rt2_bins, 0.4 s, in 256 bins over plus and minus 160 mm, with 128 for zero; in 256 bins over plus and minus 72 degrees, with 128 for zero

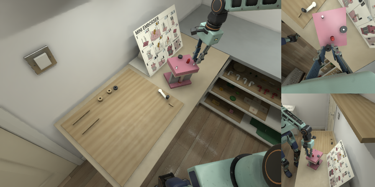R 605 -80 195, 1 0 -100, 98 21 1, 26. Base. Camera 68 356 743, 54 -14 -83, -18 -98 4

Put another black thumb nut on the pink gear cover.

0 127 129 123 128 128 128 254 128 128 128
